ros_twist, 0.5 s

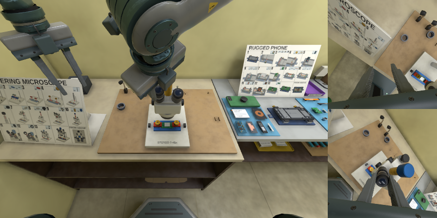R 438 19 303, 50 -1 -87, 60 -71 36, 35. L 467 297 300, 0 0 -100, 70 -71 0, 50. Base. Head 0 48. Camera 133 2 560, 67 0 -74, 0 -100 0

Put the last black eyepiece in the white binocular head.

right_twist: {linear: {x: 0.014, y: 0.001, z: -0.020}, angular: {x: 0.00, y: 0.00, z: 0.00}}
right_gripper: {position: 0.025}
left_twist: {linear: {x: 0.000, y: 0.000, z: 0.000}, angular: {x: 0.00, y: 0.00, z: 0.00}}
left_gripper: {position: 0.050}
cmd_vel: {linear: {x: 0.000, y: 0.000}, angular: {z: 0.000}}
head: {pan: 0.00, tilt: 0.00}
